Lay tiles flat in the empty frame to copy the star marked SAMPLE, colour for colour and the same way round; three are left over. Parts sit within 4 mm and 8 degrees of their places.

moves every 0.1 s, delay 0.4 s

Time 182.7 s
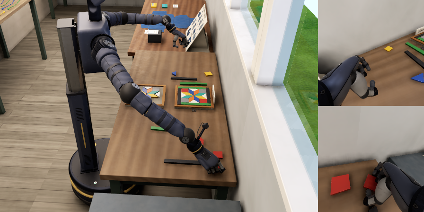C536 R565776507527594521569497428031t516515607i516579608m506544574r490541565l479539559e470695539 L539748768502594466400504505019t517477606i517430608m506456574r490460566l478461559e435705795

Rt500504500i500495500
Rt500501499i500498499
Rt500503499i500496498m500500498r500500499l500500499
Rm500500497r500500497l500500497
Rm500500497
R500497500t500504499i501496499m500500497r500500497
R500490500t500505499i501495499m500500497r500500497l501501498
R501484503500499500500i501494499m500500497l501501498
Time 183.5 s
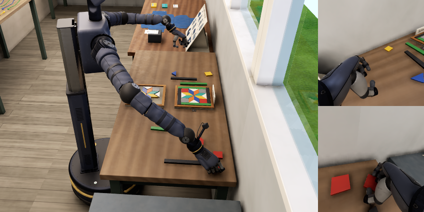C536 R565776507527594521569497428024t517519606i517573607m506544572r490541564l479539558e469695539 L539748768502594466400504505019t517477606i517430608m506456574r490460566l478461559e435705795

R503482511500496500500
R505484524500491500500t500506498i501493498m500500497r500501497l500500498
R507490539500486500500
R508495549500483500500
R508497556501480500500t500505499i500494498m500500497r500501498l500501498
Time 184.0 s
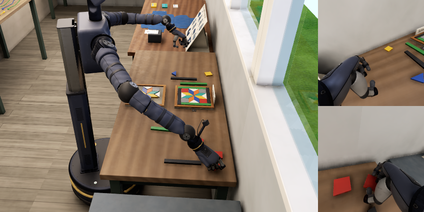C536 R566770509526594522570497429024t517520607i517573608m506544568r490541560l479540555e467692537 L539748768502594466400504505019t517477606i517430608m506456574r490460566l478461559e435705795

R506498559501478500500t500506499
R502499559500477500500t500505499m500501498r500501498
R500499557500477500500m500501499l500501499
R498499555501478500500i501494498
R495500554501478500500t500506498e505499502
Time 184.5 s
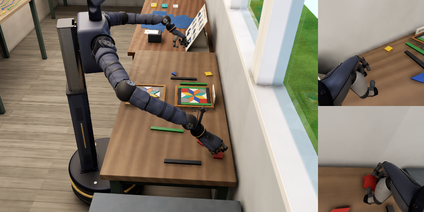C536 R569766535518594529589497455024t516520607i516573608m506544564r490542557l478541552e466690536 L539748768502594466400504505019t517477606i517430608m506456574r490460566l478461559e435705795

R492500553501478500500i501493498
R489500551500478500500
R487500550500478500500r499501500
R484500548501477500500
R482501547501477500500
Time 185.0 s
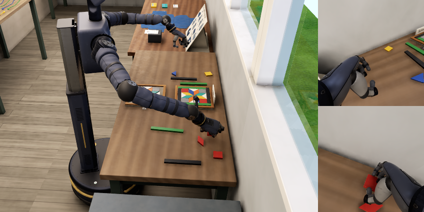C536 R567766564505594534600497495024t516520607i516573608m506545563r490543556l478542551e468691537 L539748768502594466400504505019t517477606i517430608m506456574r490460566l478461559e435705795

R479502545500478500500
R476502544500478500500
R473502543500478500500e506500503
R471502542501478500500
R469502540501478501500
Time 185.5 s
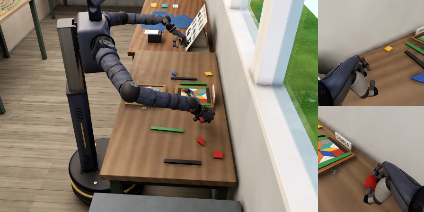C536 R558766590491594533594496535024t516520607i516573608m506545563r490543556l478542551e470694539 L539748768502594466400504505019t517477606i517430608m506456574r490460566l478461559e435705795

R465503538500478501500
R462503537500478500500
R460503536500478500500
R457503535500478500500
R455503533500478501500
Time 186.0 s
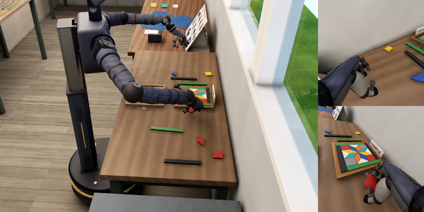C536 R541766611479594527572497569024t516520607i516573608m506545563r490543556l478542551e473695541 L539748768502594466400504505019t517477606i517430608m506456574r490460566l478461559e435705795

R452504532500478501500e507502505
R449505531501478500500e508502506
R450505527501479500500
R454504523500482501500t501505499i501494498
R463503517500486501500i501495498
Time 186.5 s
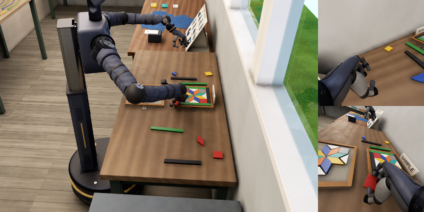C536 R517768629470594516538497592024t516520607i516573608m506545563r490543556l478542551e476698543 L539748768502594466400504505019t517477606i517430608m506456574r490460566l478461559e435705795

R475502511500490500500t500502499i500497499
R485502507500494500500m500500502r500499501l501499501
R492502504r500499502l501499502
Rm500499503
R499501500
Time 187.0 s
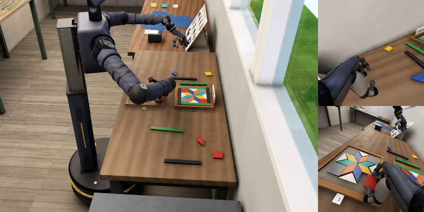C536 R496769640466594506509497600024t517520607i517573608m506545563r490543556l478542551e479701546 L539748768502594466400504505019t517477606i517430608m506456574r490460566l478461559e435705795

hold
R500501500500499500500m500500501r500499501l500500501
hold
hold
hold
R499501500501500501500
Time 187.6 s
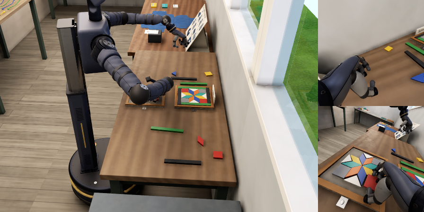C536 R493769641466594505507497600024t517520607i516574608m506544566r490542558l478541553e479701546 L539748768502594466400504505019t517477606i517430608m506456574r490460566l478461559e435705795

R499502500502499501500
R499504499502499501500
R499505499
R500505500
R500504501
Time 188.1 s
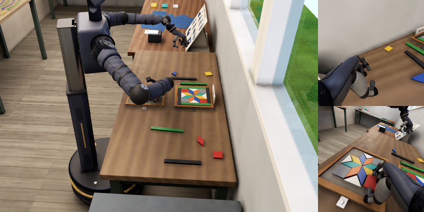C536 R493770641465594506506495600024t517520607i516574608m506544567r490541559l478541554e479702546 L539748768502594466400504505019t517477606i517430608m506456574r490460566l478461559e435705795

R500504500
R500503500
R499502501
R498501502
R498501502
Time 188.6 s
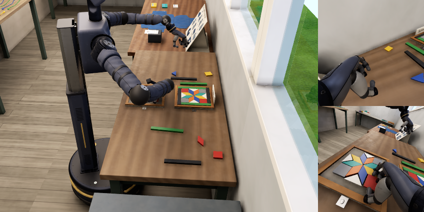C536 R493771641465593507505495600024t517520607i516574608m506544567r490541559l478541554e479703547 L539748768502594466400504505019t517477606i517430608m506456574r490460566l478461559e435705795

hold
hold
hold
hold
Rt499501500i500498500
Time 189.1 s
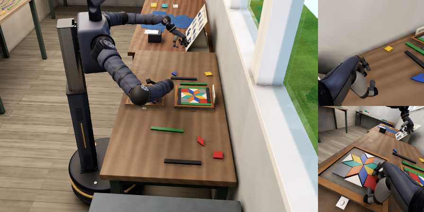C536 R493772642465593507505495600024t517520607i516574608m506544567r490541559l478541554e479703547 L539748768502594466400504505019t517477606i517430608m506456574r490460566l478461559e435705795

Rt501500500i500499500
Rt500498500i500502500
Rt499497500i500503500
Rt499495501i499506500m500500501r500500501l500500501
Rt499497501i499504500m500500504r500500502l500500502
Rm500500505l500500503
Rm500500505r500500502l500500502
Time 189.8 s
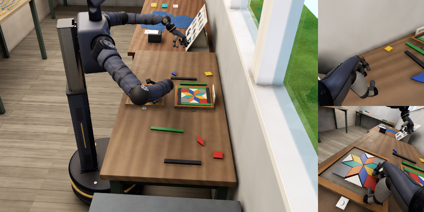C536 R493772642465593507505495600026t517518607i516575608m506544567r490541559l478541554e479703547 L539748768502594466400504505019t517477606i517430608m506456574r490460566l478461559e435705795

R500497501m500500504r500500502
R500490501r500500502l501500502
R504487499500502500500r500500502
R512488496500506500500r500500502
R525491493500512500500r500500502l500499501
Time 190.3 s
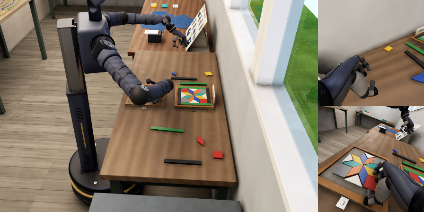C536 R492771642465593507505495600031t516515608i516579608m506544573r490541562l478541557e479703547 L539748768502594466400504505019t517477606i517430608m506456574r490460566l478461559e435705795

R539493488500520500500
R549495484500526500500r500499501e493487492
R554496480500530500500r500499501l501499501
R555497477500532500500
R553498474500533500500
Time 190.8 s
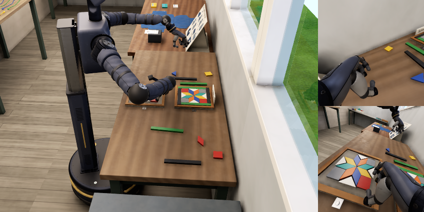C536 R503765639466593513523495597031t516515608i516579608m506544574r490541565l478540559e477699544 L539748768502594466400504505019t517477606i517430608m506456574r490460566l478461559e435705795

R550498473500534499500
R547499471499534499500
R544499469499533500500
R541500468499533500500
R538501466499533499500
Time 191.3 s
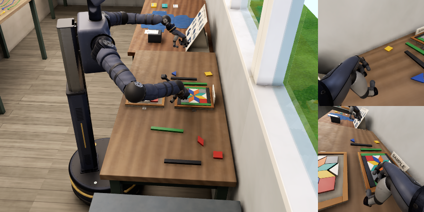C536 R531763627479593529573495568031t516515608i516579608m506544574r490540566l479539560e474695541 L539748768502594466400504505019t517477606i517430608m506456574r490460566l478461559e435705795

R535501464500533499500
R532501461500534500500
R530502460499534500500
R527503458499534500500e502500501
R524504457499533500500
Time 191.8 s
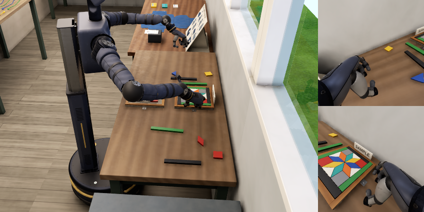C536 R553762610499593536599496515031t516515608i516579608m506544574r490540566l479539560e472694540 L539748768502594466400504505019t517477606i517430608m506456574r490460566l478461559e435705795

R521504455499533500500
R518505453499534500500
R515505450499534500500
R513506449499533500500
R510507448499533500500
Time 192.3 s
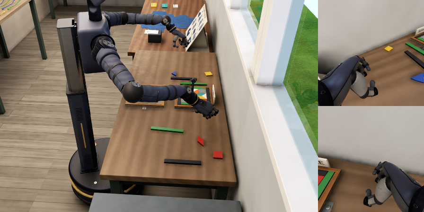C536 R568763587519593530590497456031t516515608i516579608m506544574r490540566l479539560e473695541 L539748768502594466400504505019t517477606i517430608m506456574r490460566l478461559e435705795

R507507446499533501500
R504507443500533501500e509503507
R501508441500534500500e512504509
R499507444499531500500e513505510
R498507450499527501500e513504511
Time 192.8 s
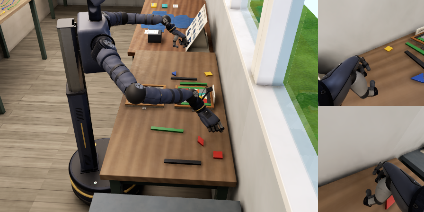C536 R575765559532594514548496412031t516515608i516579608m506544574r490540566l479539560e476699544 L539748768502594466400504505019t517477606i517430608m506456574r490460566l478461559e435705795

R497506460500521501500
R497505473500514500500
R498503484499509500500
R499502492499505500500
R500501496
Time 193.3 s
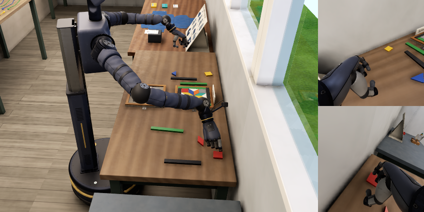C536 R575768531534594497498497400031t516515608i516579608m506544574r490540566l479539560e482701549 L539748768502594466400504505019t517477606i517430608m506456574r490460566l478461559e435705795

hold
hold
hold
hold
hold
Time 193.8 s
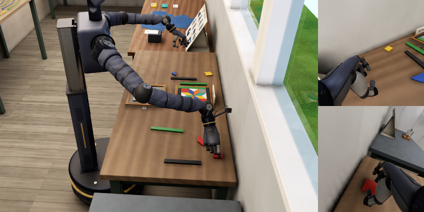C536 R574769526534594493489497401031t516515608i516579608m506544574r490540566l479539560e483702550 L539748768502594466400504505019t517477606i517430608m506456574r490460566l478461559e435705795

R500507501
R499513502500501500500
R499515502
R499514501
R500511500
R500507500
R500504500
